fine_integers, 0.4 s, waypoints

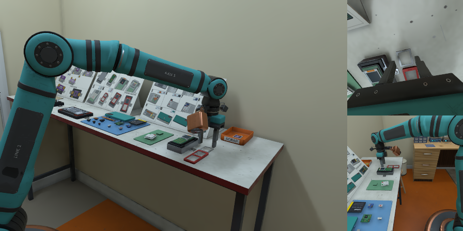R 787 83 33, 0 0 -100, 63 -78 0, 51. Base. Camera 411 -744 392, 26 93 -27, 97 -25 6
78749,8252,3306,29597,10518,-48,5096,0,0,0

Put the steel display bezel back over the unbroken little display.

78895,8232,1300,29594,10516,-43,5096,13,12,0
